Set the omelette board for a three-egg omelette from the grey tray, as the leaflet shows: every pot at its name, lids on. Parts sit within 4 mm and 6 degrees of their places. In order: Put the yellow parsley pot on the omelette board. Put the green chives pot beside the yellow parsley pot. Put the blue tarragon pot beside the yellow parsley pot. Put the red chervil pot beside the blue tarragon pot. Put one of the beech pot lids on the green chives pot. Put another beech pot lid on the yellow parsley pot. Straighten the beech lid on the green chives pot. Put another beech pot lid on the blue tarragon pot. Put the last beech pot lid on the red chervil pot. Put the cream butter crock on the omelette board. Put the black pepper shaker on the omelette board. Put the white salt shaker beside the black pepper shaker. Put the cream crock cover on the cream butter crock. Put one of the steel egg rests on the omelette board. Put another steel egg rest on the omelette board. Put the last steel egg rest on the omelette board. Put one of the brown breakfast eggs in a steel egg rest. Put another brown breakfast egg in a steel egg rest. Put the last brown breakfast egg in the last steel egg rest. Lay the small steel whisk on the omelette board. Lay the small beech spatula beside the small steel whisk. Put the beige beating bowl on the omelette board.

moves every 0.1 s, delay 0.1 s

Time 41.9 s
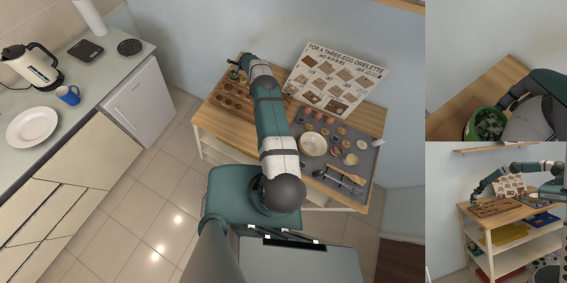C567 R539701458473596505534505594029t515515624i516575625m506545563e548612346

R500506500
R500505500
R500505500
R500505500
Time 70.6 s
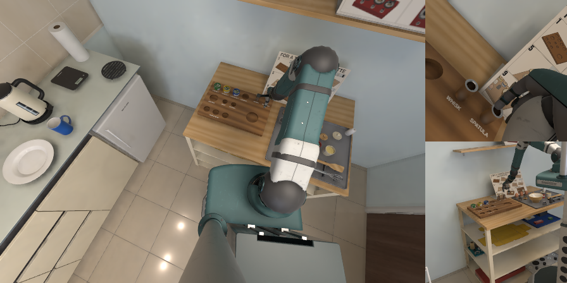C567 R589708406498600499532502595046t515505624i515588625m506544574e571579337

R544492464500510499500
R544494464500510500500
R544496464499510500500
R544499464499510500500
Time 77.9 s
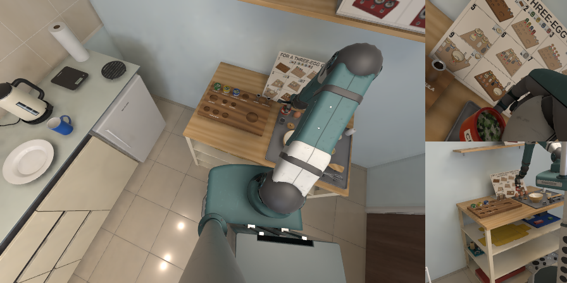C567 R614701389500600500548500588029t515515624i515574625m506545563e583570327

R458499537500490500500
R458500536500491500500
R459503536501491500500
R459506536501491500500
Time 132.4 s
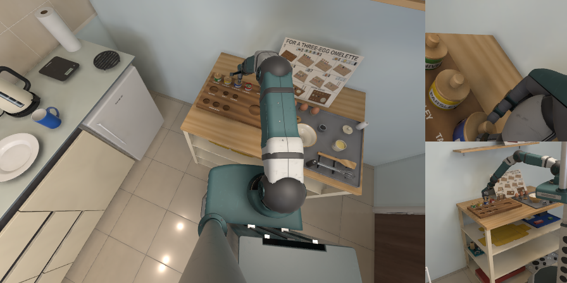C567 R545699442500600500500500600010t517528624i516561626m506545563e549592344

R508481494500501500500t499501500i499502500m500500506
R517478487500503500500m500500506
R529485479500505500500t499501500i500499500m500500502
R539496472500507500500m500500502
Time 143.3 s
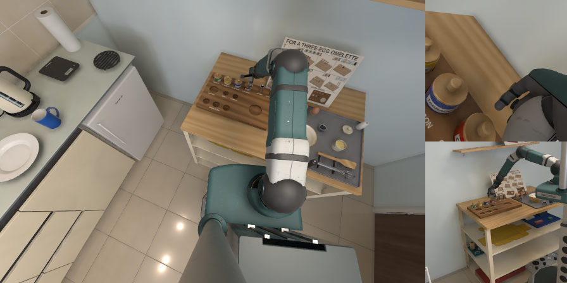C567 R561697435500600500509500600047t515505624i515590626m507544569e556585342

R519477484500503500500m500499504
R531484474500505500500
R540494467500508500500
R543499465500509500500
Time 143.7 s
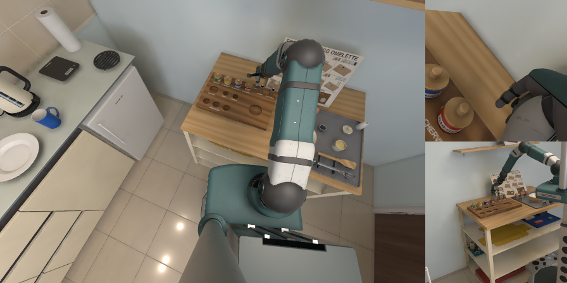C567 R571690427500600501515499599051t515502624i515592626m507543574e560575337

R543500464499509500500
R543500463499509500500
R544500464499509500500
R544500464499509500500
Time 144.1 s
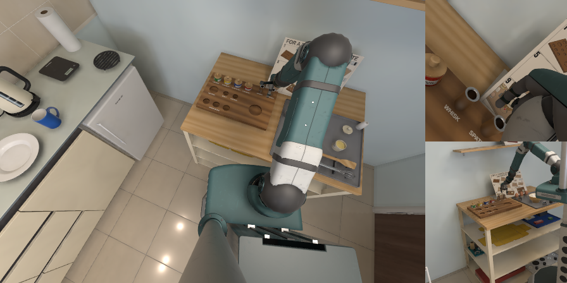C567 R589690412500600501528500596051t515502624i515592626m507543574e568568332

R545499464500510500500
R545499463500510500500
R545499463500510500500
R544500463499510500500
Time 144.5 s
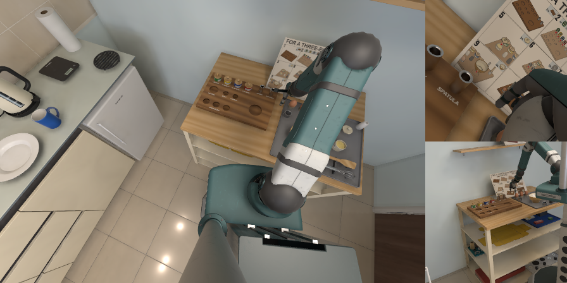C567 R605689398500600501541499591051t515502624i515592626m507543574e577564325

R545500463499511500500
R545500463500511500500
R545500462500511500500
R545499463500511499500
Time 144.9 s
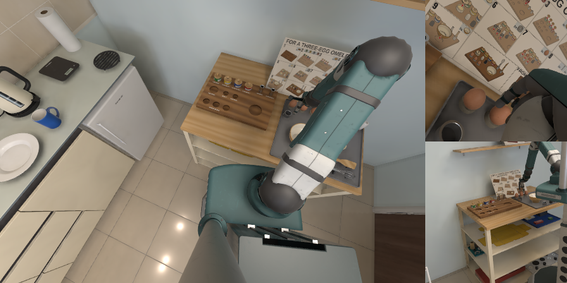C567 R625689381500600500556500583051t515502624i515592626m507543574e586561318

R545499462499511500500
R544499462499511500500
R544499463500511500500
R545500462500511499500
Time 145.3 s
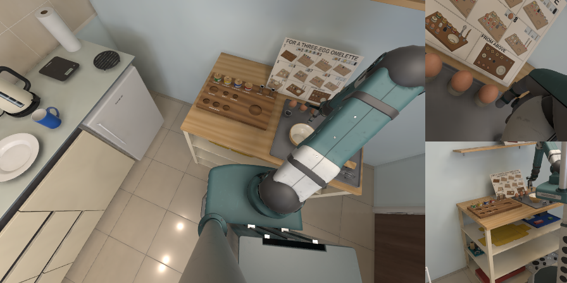C567 R644689366500600500569500572051t515502624i515592626m507543574e595560311

R545500462500511499500
R544499462500511500500
R544499462500511500500
R544500462499510500500
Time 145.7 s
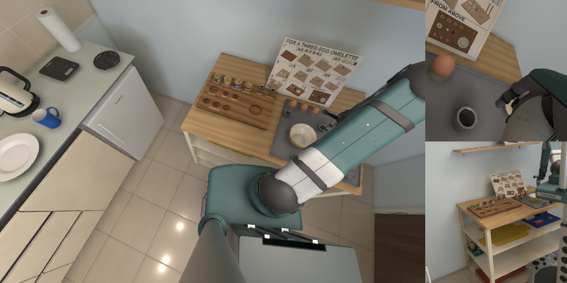C567 R662689351500600500580500559051t515502624i515592626m507543574e603561303

R542503463499510500500
R538507467500509500500
R532510472500507499500
R520513481500504499500
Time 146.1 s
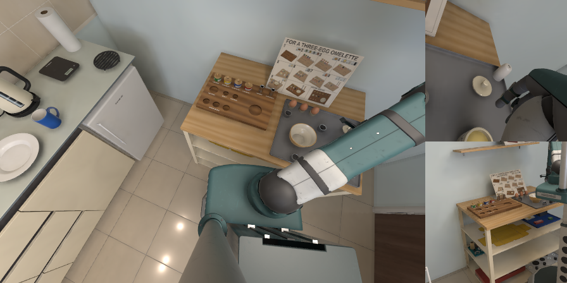C567 R679691337499600500588501548051t515502624i515592626m507543574e611565296

R510512490500502499500
R504507496
hold
R500500499
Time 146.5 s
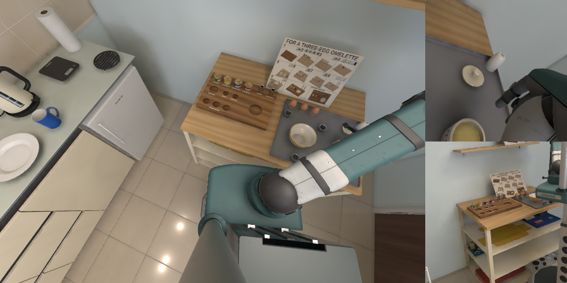C567 R683695333500600500589500545051t515502624i515592626m507543574e615569294

hold
R500501500
R500505500
R499511500
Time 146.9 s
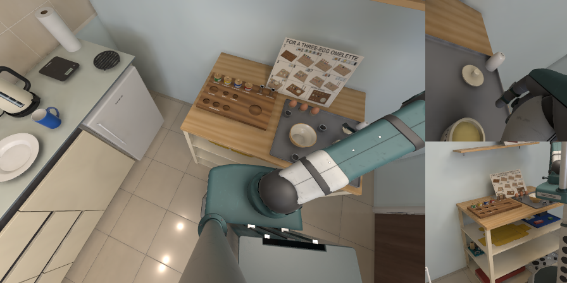C567 R683695333500600500589500545051t515502624i515592626m507543574e615569294

R499518500
R499523501
R500522500
R500519500
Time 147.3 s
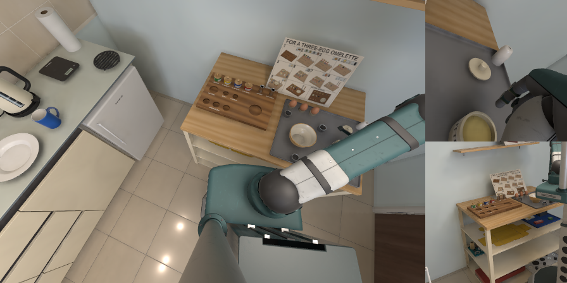C567 R683703333500600500589500545051t515502624i515592626m507543574e617574296

R499514500
R499509500
R500504500
hold
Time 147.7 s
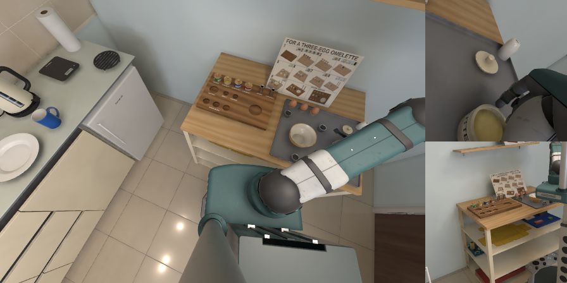C567 R683708333500600500589500545051t515502624i515592626m507543574e619579297

R500500500
hold
Rt500505500i500497500
hold
Ri500497500
Rt500504500i500497500
Rt500504500i500497500
Rt500504500i500497500
Rt500504500i500497500
Rt500499500i500497500
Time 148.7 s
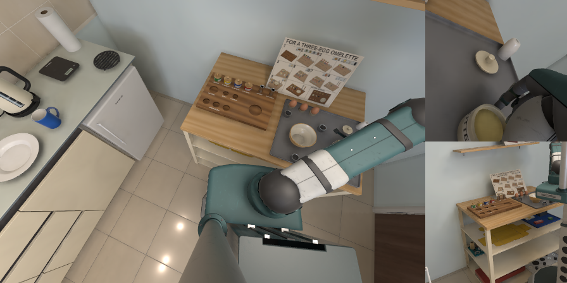C567 R683709333500600500589500545041t515509624i515587626m507543574e619580297

Ri500497500
Ri500496500
Ri500496500
Ri500496500
Rt500501500i500499500
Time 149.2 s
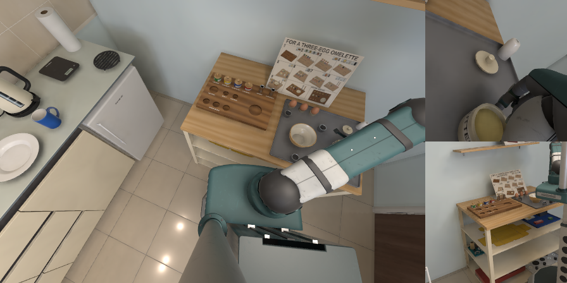C567 R683709333500600500589500545039t515508624i515581626m507543574e619580297

Rt500505500i501496499
Rt500510500i501491499m500500497
Rt500513499i501488498
Rm500500497
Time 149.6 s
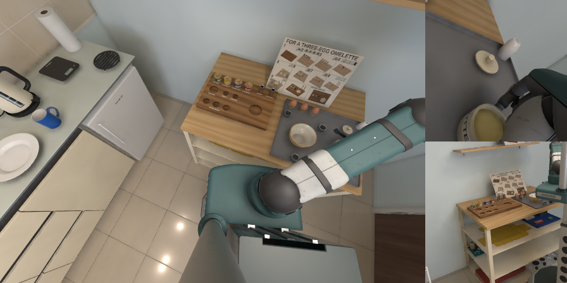C567 R683709333500600500589500545036t515510625i515578625m507543572e619580297

Rt501515498i501487498m500500497
Rm500500497
Rt501514499m500500497
Rm500500497
R500498500
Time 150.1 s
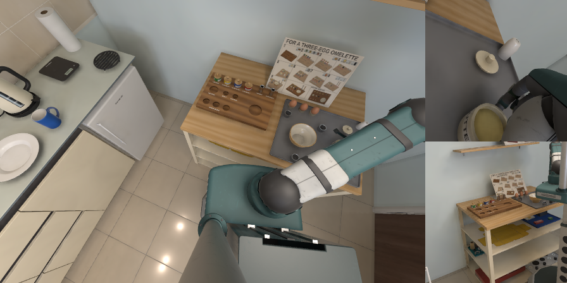C567 R683709333500600500589500545034t515511624i515578625m507543568e619580297

R500492500m500500497
R499484501
R493474503500499500500
R485470508500497500500m500501499
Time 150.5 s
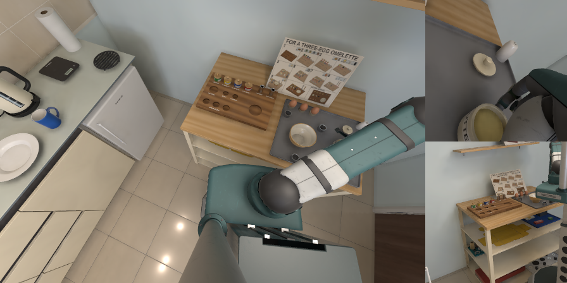C567 R683705333500600500589500545035t515511624i515578625m507543564e618577296

R473473516500495500500
R462479522500493500500
R456483525500491500500
R454484526499491501500
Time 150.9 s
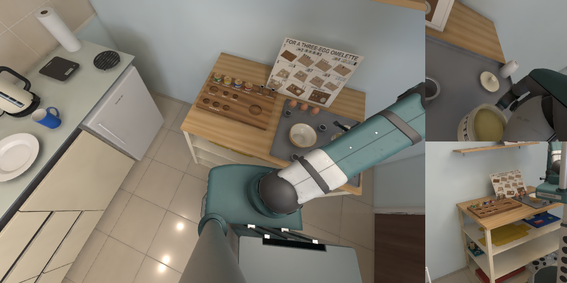C567 R672694339501600500586499551035t515511624i515578625m507544563e610566298

R455484526500491501500
R454485527500490501500
R453487528500490501500
R453488528500489501500
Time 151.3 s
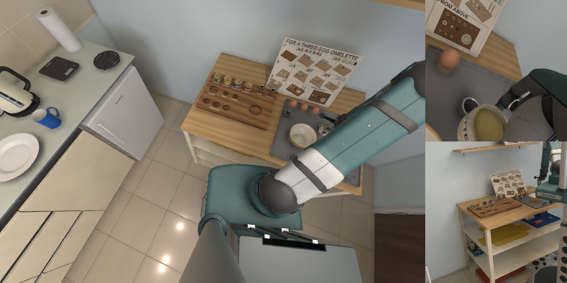C567 R653688349501600500578500563035t515511624i515578625m507544563e600558302

R453490528500489500500
R452492528500489500500
R452495528500489501500
R452496528500488501500
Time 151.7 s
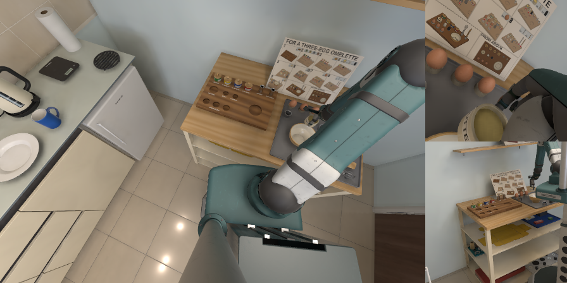C567 R634683360501600500566500575035t515511624i515578625m507544563e590553306

R451498528500488500500
R451499528500488500500
R451500528500488501500
R451501528500488501500
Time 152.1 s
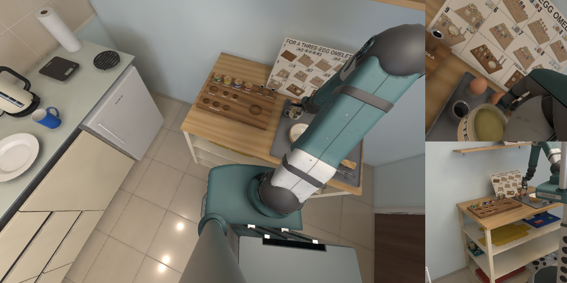C567 R614683371501600500552500585035t515511624i515578625m507544563e581551311

R451502528501488501500
R451503528501488501500
R451504528500489501500
R451504527500489501500
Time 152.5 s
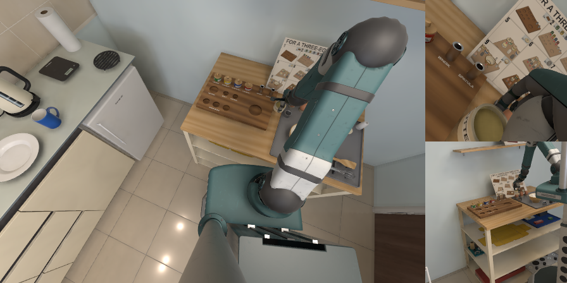C567 R594683383501600500536500593035t515511624i515578625m507544563e572552317

R451504527501489500500
R451504527501489500500
R451505527500489500500
R451505527500489500500
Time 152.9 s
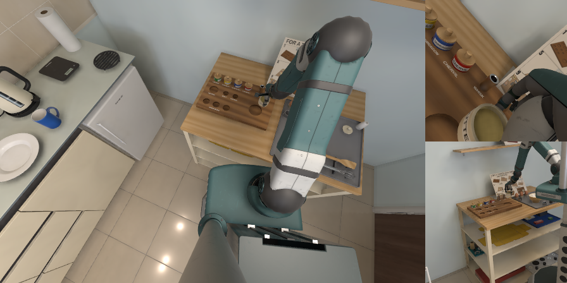C567 R574685394500600500521500598035t515511624i515578625m507544563e562556323

R451505527500490500500
R451504526500491501500t502514499m500501499
R452504526501491501500
R452504526501491500500
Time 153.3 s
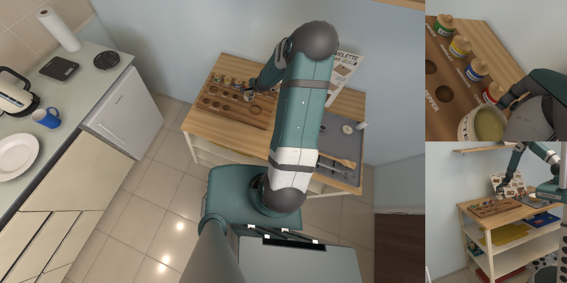C567 R554688405500600499506501600035t515511624i515578625m507545563e553561329

R451505526500491500500
R451504526500491500500
R452504526501492500500
R452505526501493501500
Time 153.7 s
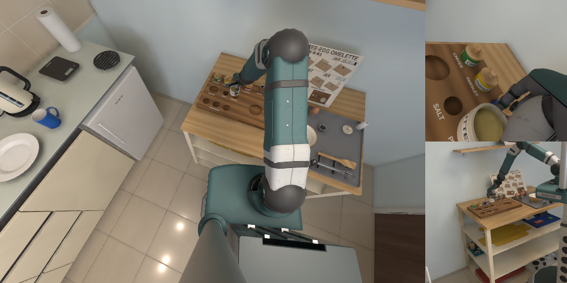C567 R534690416501600499492501600036t516511624i515578625m507545563e544568334

R452506526501493501500
R454507525501493500500
R461511521501494500500
R469514516500496500500
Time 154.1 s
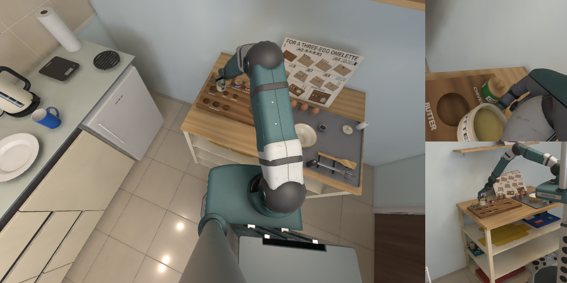C567 R514693427500600500481500598035t516511624i515578625m507545563e535578338

R481514510500498501500
R490512505501499501500
R496507501
hold
